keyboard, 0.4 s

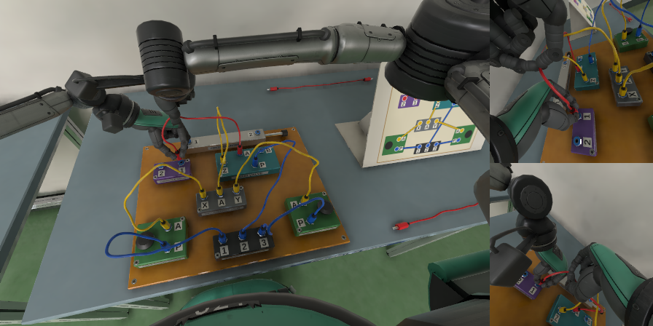R -146 313 348, -3 100 9, -33 -10 94, 0, tips 17 39 107, 19 52 108, 6 45 63, -10 43 56, -22 42 51. L -165 426 338, 14 97 -19, -82 1 -58, 5, tips 15 -35 124, 24 -53 125, 6 -57 125, -10 -41 57, -21 -41 52. Base. Head -11 49. Camera 1317, 2 81 59, 100 -2 0

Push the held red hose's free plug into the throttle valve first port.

R> f14 L> f8 x5 ring 0 -1 -1
